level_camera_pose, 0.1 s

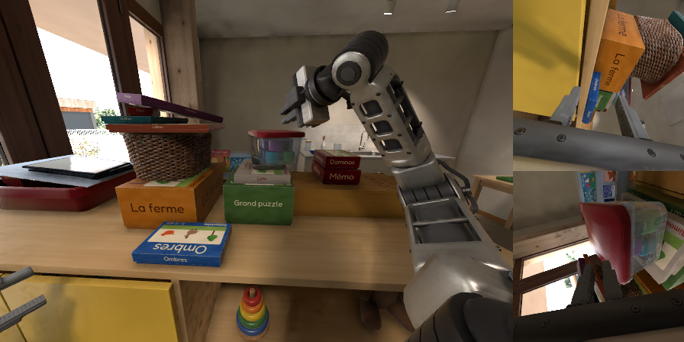R 77 -16 472, -36 34 87, 14 94 -31, 14. L -395 279 228, 50 0 86, 0 -100 0, 53. Camera 294, 0 27 96, 100 0 0
R519496368464534587514594469014 L401570307550500586500400500053

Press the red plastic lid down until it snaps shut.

R517495378461554575528584454008
